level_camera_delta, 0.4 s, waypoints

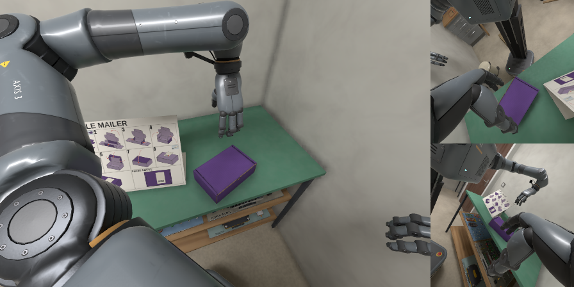R 396 371 58, -30 94 17, -79 -34 50, 85, tips 17 -4 124, 28 98 125, 6 97 125, -17 97 121. L 13 284 393, -13 91 40, -29 -42 86, 88, tips 17 5 124, 28 -100 125, 6 -98 124, -17 -92 121. Base. Head 32 45. Camera 618, 0 71 71, 100 0 0

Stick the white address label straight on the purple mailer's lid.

R500500500500500500499t500501500i500499500m500500500r500500500 L500500500500500500508t500508498i501493498m500492500r503552450
